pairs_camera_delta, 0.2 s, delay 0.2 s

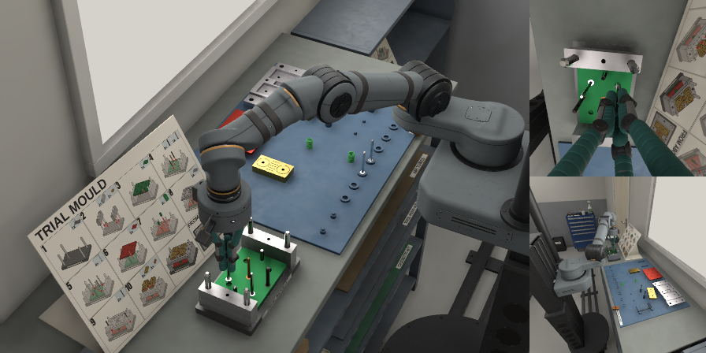R -74 174 1646, 0 74 67, -94 23 -24, 4. Base. Camera 1331, -1 -74 -67

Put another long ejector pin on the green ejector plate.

position x=+1 y=+7 z=+8 grip=-4
